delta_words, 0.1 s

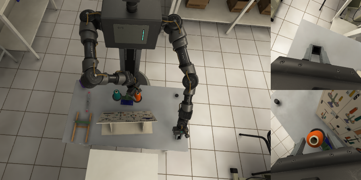R 74 1219 486, 36 91 -19, -49 1 -87, 74. L 412 1349 169, 4 88 -48, -100 0 -7, 23. Base. Camera 1388, 4 92 40, 100 -5 0

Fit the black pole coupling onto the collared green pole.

R right 0 L right 0 close 9 B500500500
